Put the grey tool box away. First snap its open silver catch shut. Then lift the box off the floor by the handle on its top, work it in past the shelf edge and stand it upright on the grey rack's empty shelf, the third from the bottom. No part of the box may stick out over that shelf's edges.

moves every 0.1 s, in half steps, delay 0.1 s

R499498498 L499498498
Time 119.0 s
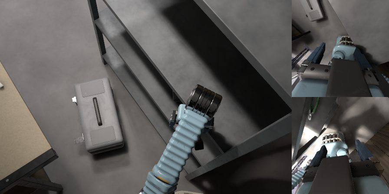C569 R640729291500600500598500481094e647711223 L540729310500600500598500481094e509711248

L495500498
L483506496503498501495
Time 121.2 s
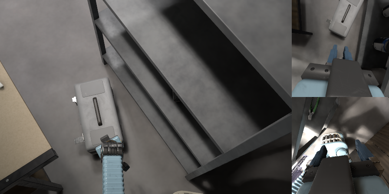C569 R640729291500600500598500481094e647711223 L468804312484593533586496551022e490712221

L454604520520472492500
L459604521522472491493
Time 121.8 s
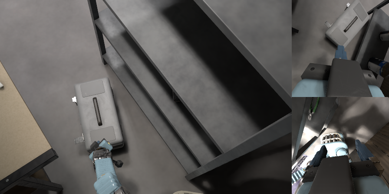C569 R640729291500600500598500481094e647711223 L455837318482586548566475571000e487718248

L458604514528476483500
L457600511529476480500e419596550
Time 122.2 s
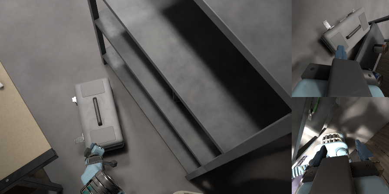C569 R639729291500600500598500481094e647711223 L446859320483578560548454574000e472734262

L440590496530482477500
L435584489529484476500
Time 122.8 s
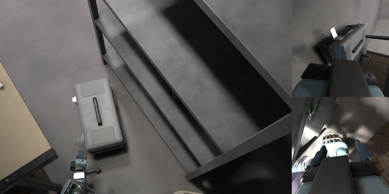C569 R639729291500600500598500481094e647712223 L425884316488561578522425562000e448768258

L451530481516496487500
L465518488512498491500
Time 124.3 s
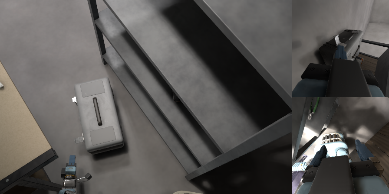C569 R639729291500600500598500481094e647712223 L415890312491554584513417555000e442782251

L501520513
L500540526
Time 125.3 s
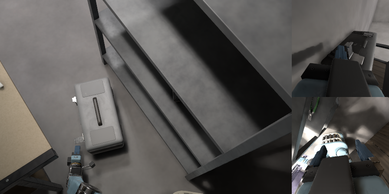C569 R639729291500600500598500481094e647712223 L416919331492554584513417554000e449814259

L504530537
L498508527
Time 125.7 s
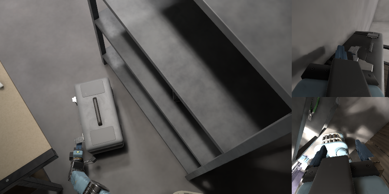C569 R639729291500600500598500481094e647712223 L416925338492553584514417554000e455826262

L478458500500500500500
L481450497
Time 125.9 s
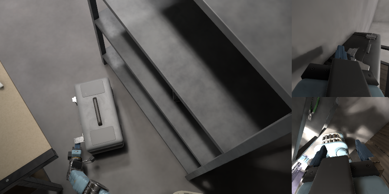C569 R639729291500600500598500481094e647712223 L414922339491554584514417554000e455825262

L485450495
L490450497
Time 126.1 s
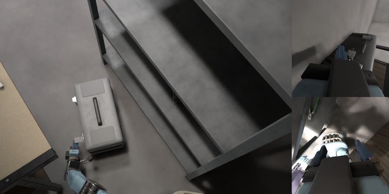C569 R639729291500600500598500481094e647712223 L412917338491554584514417554000e453820263

L496450500
L503450501
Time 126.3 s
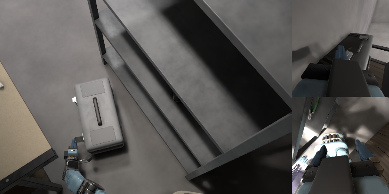C569 R639729291500600500598500481094e647712223 L411913338491554584513417554000e451815263

L510454503
L513460506
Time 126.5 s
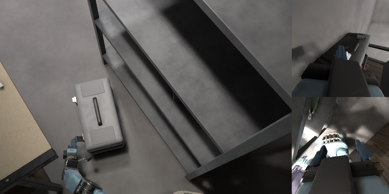C569 R639729291500600500598500481094e647712223 L412908338491554584514417554000e450809263

L515466505
L517472504
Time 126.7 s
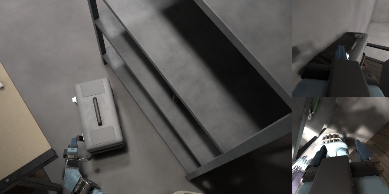C569 R639729291500600500598500481094e647712223 L413905338491554584514417554000e449805263

L517480504
L512484504
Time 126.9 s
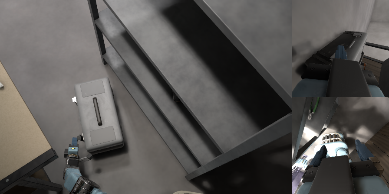C569 R639729291500600500598500481094e647712223 L415903339491554584514417554000e448801264

L510488503
hold
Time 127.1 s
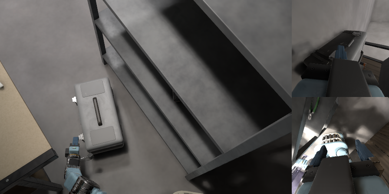C569 R639729291500600500598500481094e647712223 L416901339491554584514417554000e448799264

hold
hold
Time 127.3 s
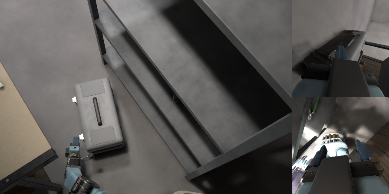C569 R639729291500600500598500481094e647712223 L416901339491554584514417554000e448799264

L496492495
L493488492
L490482491501502502500
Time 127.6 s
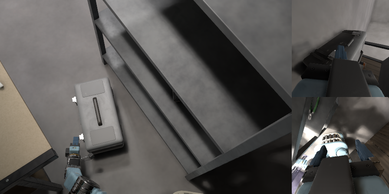C569 R639729291500600500598500481094e647712223 L416901339491554584514417554000e448799264

L490476491500504506500
L489468494502506510500
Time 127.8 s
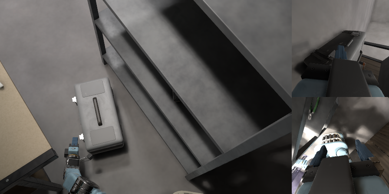C569 R639729291500600500598500481094e647712223 L415900338492553584514417554000e448798263

L491462495502508516500
L497462499503512523500
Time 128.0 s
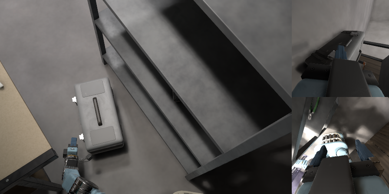C569 R639729291500600500598500481094e647712223 L414897337491553584518417554000e448795263

L504460505504516526510
L511460513504518531508
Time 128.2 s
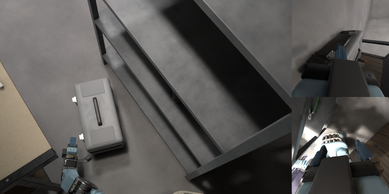C569 R639729291500600500598500481094e647712223 L413893337491552585527419552000e447792263

L517460517502518533513
L523462521501518536500
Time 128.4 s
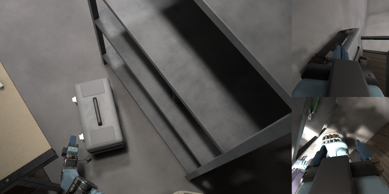C569 R639729291500600500598500481094e647712223 L414890338491549586538422549006e448789263

L527464524500518537510
L531466529500518537500
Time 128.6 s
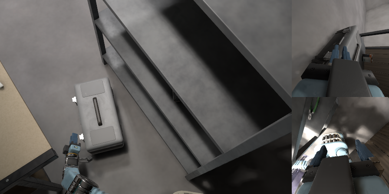C569 R639729291500600500598500481094e647712223 L416886340490548587551427546014e449786265

L531468531498518538509
L535470534495516536500
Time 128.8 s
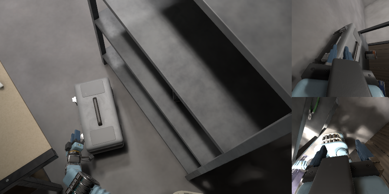C569 R639729291500600500598500481094e647712223 L419883343490547588563435542024e450783267

L540470536495516536509
L545474538493516537500
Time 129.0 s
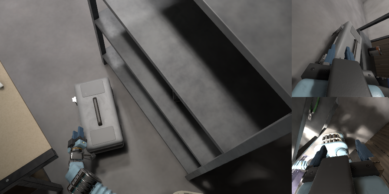C569 R639729291500600500598500481094e647712223 L423880347489547588573445539033e453780270

L547476542491516538508
L551480547489514537500
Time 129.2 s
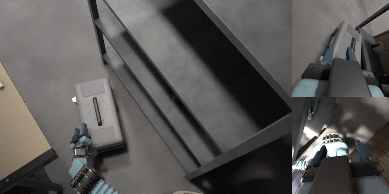C569 R639729291500600500598500481094e647712223 L427878350487547587582456536042e456777273

L553482548488514535500
L553482548487512533500
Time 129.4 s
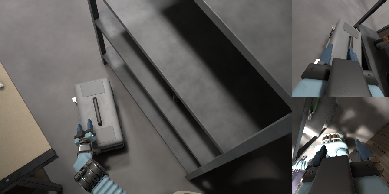C569 R639729291500600500598500481094e647712223 L432876355486549586589468533050e460775277

L549486543488512530500
L543488539489510526500
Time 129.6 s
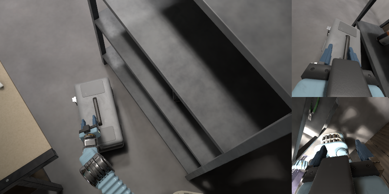C569 R639729291500600500598500481094e647712223 L438875360484551585594481529050e465772282

L536490531491508521500
L527492524493504514500
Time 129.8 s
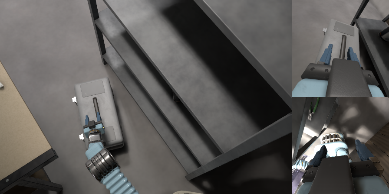C569 R639729291500600500598500481094e647712223 L443874364482553583596491526050e470771286

L519494516495502509500
L509494507498502505500
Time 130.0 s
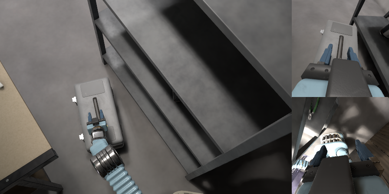C569 R639729291500600500598500481094e647712223 L445874367481554582597497524050e474770288

hold
L500496500
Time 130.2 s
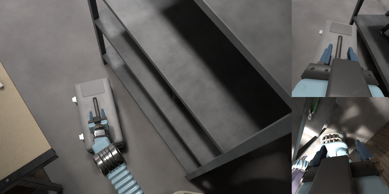C569 R639729291500600500598500481094e647712223 L447873368480554582597499524050e475769289

hold
hold
L500502504
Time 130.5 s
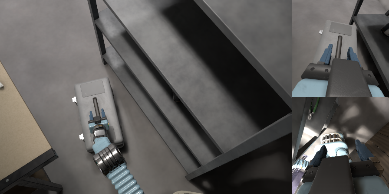C569 R639729291500600500598500481094e647712223 L447874368481554582597500523050e475769289

L498508512500500500496
L497520519
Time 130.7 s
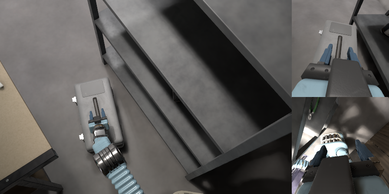C569 R639729291500600500598500481094e647712223 L446874369481554582597500523050e475770289

L494528524500498500495
L494534524
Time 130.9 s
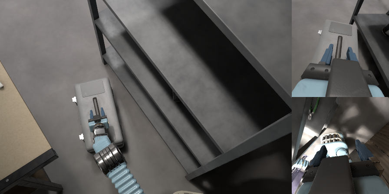C569 R639729291500600500598500481094e647712223 L446877371481555582597500523041e475773290

L495532521
L496528517
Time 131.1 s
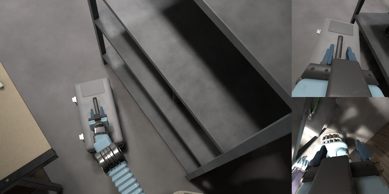C569 R639729291500600500598500481094e647712223 L445881374480555581597499524041e475777292

L495524515500500500496
L496520512
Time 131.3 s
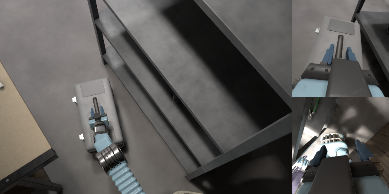C569 R639729291500600500598500481094e647712223 L445884375480554581597499524037e476782292

L499516509
L500510504
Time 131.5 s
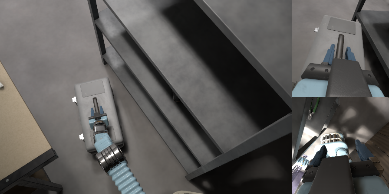C569 R639729291500600500598500481094e647712223 L444887377480555581597499524037e475785293

L499504503
hold
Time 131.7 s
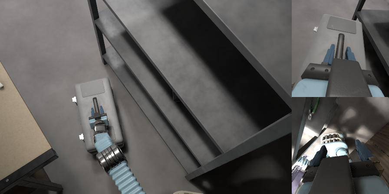C569 R639729291500600500598500481094e647712223 L444888377480555581597499524037e476787293

hold
L502500499500500500463
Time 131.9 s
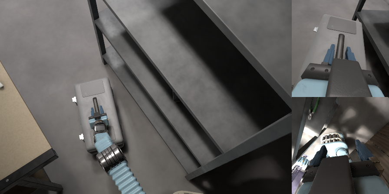C569 R639729291500600500598500481094e647712223 L444888377480554581597499524037e476787293

hold
hold
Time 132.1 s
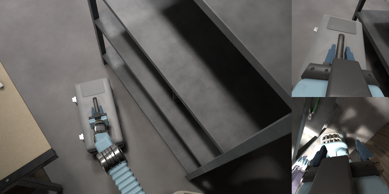C569 R640729291500600500598500481094e647712223 L444888377480554582597500524025e476787293

hold
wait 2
R502492499 L503498497
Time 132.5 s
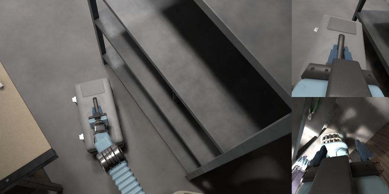C569 R640729291500600500598500481094e647712223 L444888377480554582597500524022e476787293

R502482499e501484502 L503486497e503490501
R501466497e502466499 L503468497e503472501
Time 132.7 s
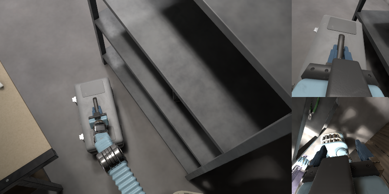C569 R640729291500600500598500481094e647712223 L444888377480554582597500524022e476787293

R500452496e500454500 L504446499e500454500
R503442497e493454505 L499422503e499438498
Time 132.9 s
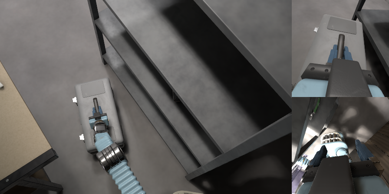C569 R639725291500600500598500481094e647708223 L445887377480556581597499524021e476786293

R503444497e494452507 L497420503e500440500
R503450497e497454503 L499428498e500442500
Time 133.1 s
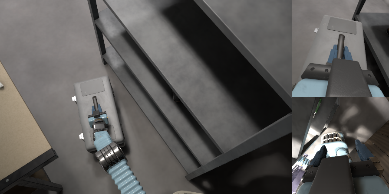C569 R639719291500600500598500481094e646704223 L444879377480556581597499524022e476779293

R503452497e499454503 L501436497e500448500
R501450497e499454503 L502434499503500501500e500446500
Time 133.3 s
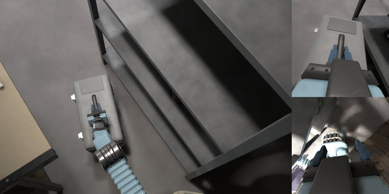C569 R640714291500600500598500481094e646699223 L444874377480555581597499524022e476774293

R501452497e499454503 L500438500e500452500
R501456497e504458505 L502444499e500456500
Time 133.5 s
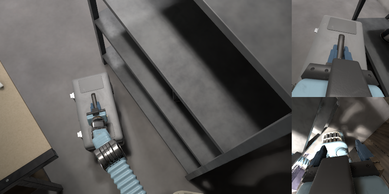C569 R639709291500600500598500481094e646694223 L444869377480555581597499524022e476768293

R503464497e506456498 L499454498e500464500
R503480497e505472496 L499468498
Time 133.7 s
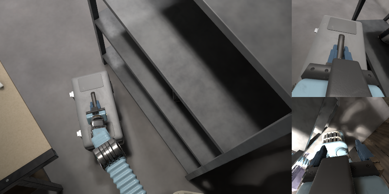C569 R639705291500600500598500481094e646689223 L444864377480555581597499524022e476764293

hold
hold
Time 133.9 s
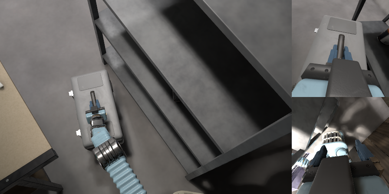C569 R639703291500600500598500481094e647685222 L444863377480554582597499524022e476761293

hold
L502484499
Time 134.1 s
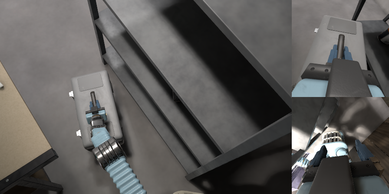C569 R639703291500600500598500481094e647685222 L444863377480555581597499524022e476762293

hold
hold
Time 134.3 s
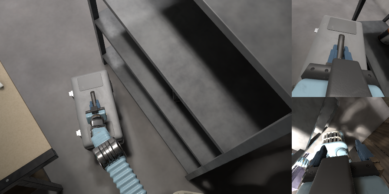C569 R639703291500600500598500481094e647685222 L444863377480554581597499524022e476761293

L500482496
L500476496503500501500
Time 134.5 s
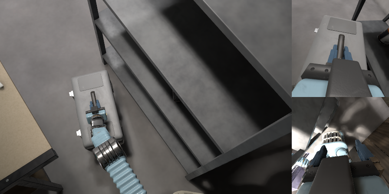C569 R639703291500600500598500481094e647685222 L444863377480555581597499524022e476761293

L502472495
L502466495
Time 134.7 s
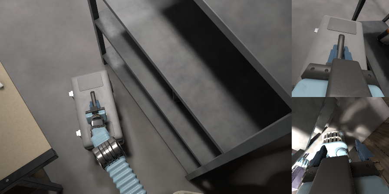C569 R639703291500600500598500481094e647685222 L444862377480555581597499524022e476760293

L503458490
L504448488
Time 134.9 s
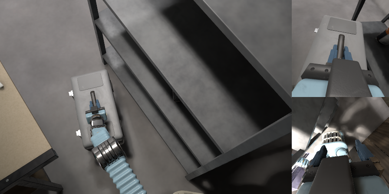C569 R639703291500600500598500481094e647685222 L445859376480555581597499524022e476758293

L505434485
L506422483
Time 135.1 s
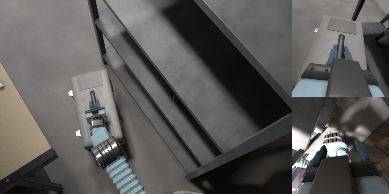C569 R639703291500600500598500481094e647685222 L445855375480555581597499524022e476754292

L510410477
L514404471503502501500
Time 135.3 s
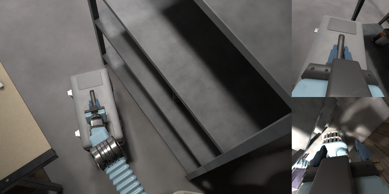C569 R639703291500600500598500481094e647685223 L446848373480555581597499524022e476747291

L517396467503504501500
L518390465503506501500
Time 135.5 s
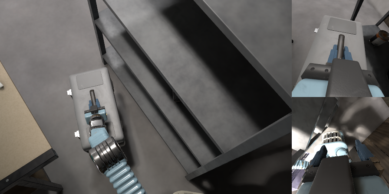C569 R639703291500600500598500481094e647685223 L447839370481555581597499523022e476738288

L522384463503506501500
L527384459503506501500
